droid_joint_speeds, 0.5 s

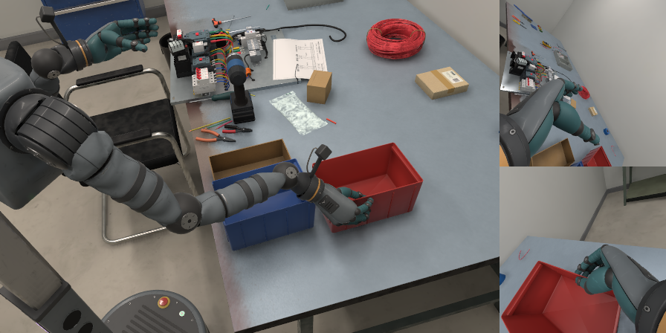R joints 14 23 15 59 145 48 -30, 464 -572 112, 76 -36 -54, -53 -82 -21, 0, tips 15 38 124, 24 51 125, 4 52 125, -13 52 122, -27 50 109. L joints 23 15 -42 144 -11 -75 118, 421 -33 468, 51 -85 -12, -86 -51 3, 96, tips 15 12 123, 21 -106 124, 4 -106 125, -13 -107 122, -28 -104 102. Torso joints 831. Camera -152 -715 906, 54 42 -73, 52 -85 -11

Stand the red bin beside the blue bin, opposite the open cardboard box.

[-0.07, 0.02, 0.05, 0.32, 0.15, 0.20, -0.21, 1.00, 0.002, 0.001, 0.000, 0.000, 0.000, 0.000, 0.000, 0.000, 0.000, 0.000, 0.000, 0.000, 0.003, -0.004, -0.001, 0.00, 0.00, 0.00, 0.00, 0.00, 0.00, 0.00, 0.00, 0.000, 0.000, 0.000, 0.000, 0.000, 0.000, 0.000, 0.000, 0.000, 0.000, 0.000, 0.000, 0.000, 0.000, 0.000, 0.000]
